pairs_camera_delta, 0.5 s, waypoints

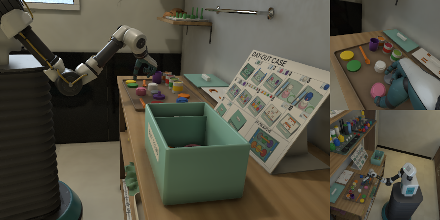R -106 -155 1342, -28 79 54, 72 -20 67, 42, tips 15 8 124, 15 86 125, 7 43 74, -10 40 66, -21 39 60. Base. Camera 1186, 4 -94 -34

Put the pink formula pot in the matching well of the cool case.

position x=-1 y=+59 z=+19 rotation rx=+0.7 ry=-0.1 rz=+0.2 grip=+1 thumb thumb_x=+0 thumb_y=+0 thumb_z=+0 index index_x=+0 index_y=+0 index_z=+0 middle middle_x=+0 middle_y=+0 middle_z=+0 ring ring_x=+0 ring_y=+0 ring_z=+0 little little_x=+0 little_y=+0 little_z=-1 | base forward=+0 left=+0 turn_left=+0.0
